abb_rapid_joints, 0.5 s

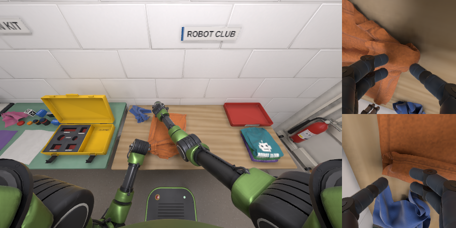R joints -30 40 44 -32 -32 -131, 736 124 67, 28 18 -94, -96 -3 -29, 30, tips 0 -24 146, 12 23 147, -12 23 147. L joints -14 -18 124 -31 -96 -69, 414 185 67, 37 -20 -91, -5 97 -23, 30, tips 0 24 145, 12 -23 146, -12 -23 146. Torso joints 657. Base. Head 0 52. Camera 109 1 856, 61 0 -79, 0 -100 0
T_ROB_R: MoveAbsJ [-30.0,39.8,43.8,-32.0,-31.7,-130.5], vmax, fine, tool0;
T_ROB_R: g_MoveTo 30.4;
T_ROB_R: Set_thumb [0.0,-24.4,145.7];
T_ROB_R: Set_index [11.5,23.1,146.9];
T_ROB_R: Set_middle [-11.5,23.1,147.0];
T_ROB_L: MoveAbsJ [-13.6,-18.0,123.8,-31.4,-95.8,-69.5], vmax, fine, tool0;
T_ROB_L: g_MoveTo 30.0;
T_ROB_L: Set_thumb [0.0,23.9,145.1];
T_ROB_L: Set_index [11.5,-23.3,146.3];
T_ROB_L: Set_middle [-11.5,-23.1,146.4];
Set_torso [656.8];
Set_base [0.0,0.0,0.0];
Set_head [0.1,52.0];

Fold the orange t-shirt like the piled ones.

T_ROB_R: MoveAbsJ [-32.3,41.0,45.1,-34.0,-37.2,-130.5], vmax, fine, tool0;
T_ROB_R: g_MoveTo 30.5;
T_ROB_R: Set_thumb [0.0,-24.7,145.4];
T_ROB_R: Set_index [11.5,23.3,146.6];
T_ROB_R: Set_middle [-11.5,23.0,147.1];
T_ROB_L: MoveAbsJ [3.1,-19.1,126.3,-16.8,-92.5,-83.8], vmax, fine, tool0;
T_ROB_L: Set_thumb [0.0,23.8,145.2];
T_ROB_L: Set_index [11.5,-23.4,146.3];
T_ROB_L: Set_middle [-11.5,-23.2,146.3];
Set_base [0.1,0.2,0.0];
Set_head [0.1,52.1];
